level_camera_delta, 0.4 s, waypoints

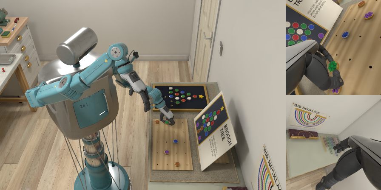R -36 766 851, 0 100 0, 61 0 -79, 96, tips 15 -12 123, 21 106 124, 4 106 125. L 125 1332 1243, 0 100 0, -85 0 53, 14, tips 17 -26 107, 18 -66 108, 7 -45 63. Base. Camera 1386, -2 65 76, 100 3 0

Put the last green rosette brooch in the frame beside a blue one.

R500500500 L518499591500479500486t500497498i501506498m500500500
